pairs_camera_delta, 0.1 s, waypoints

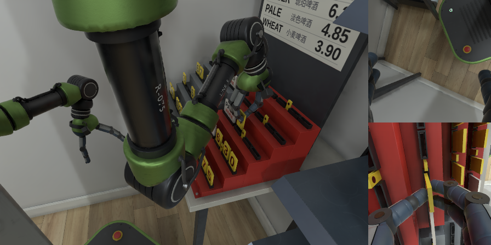R 173 -23 635, -11 79 60, -96 7 -28, 0, tips 0 -9 145, 12 8 146, -12 8 146. L -296 96 800, 43 78 46, -82 55 -15, 126, tips 0 75 145, 12 -74 147, -12 -74 147. Base. Camera 549, 1 -78 -62

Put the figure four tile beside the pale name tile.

R: position x=+0 y=+9 z=+7 thumb thumb_x=+0 thumb_y=+13 thumb_z=-6 index index_x=+0 index_y=-11 index_z=-5 middle middle_x=+0 middle_y=-13 middle_z=-6 | L: position x=+0 y=+0 z=+0 | base forward=+0 left=+0 turn_left=+0.0
